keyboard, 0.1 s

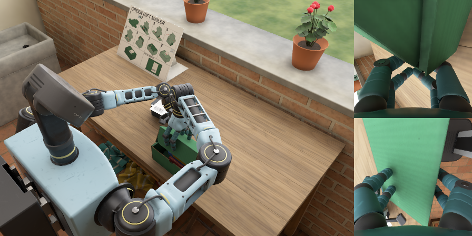R 1 906 829, -6 100 -6, -69 -9 -72, 70, tips 19 -43 131, 19 43 131, -19 43 131, -19 -42 131. L 46 993 939, 51 70 -50, -50 72 49, 0, tips 19 7 131, 19 -6 131, -19 -7 131, -19 6 131. Base. Camera 1045, 0 69 72, 100 0 0

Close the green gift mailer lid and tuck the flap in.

R> a2 f4 s2 i2 l1 x4 middle 0 0 -1
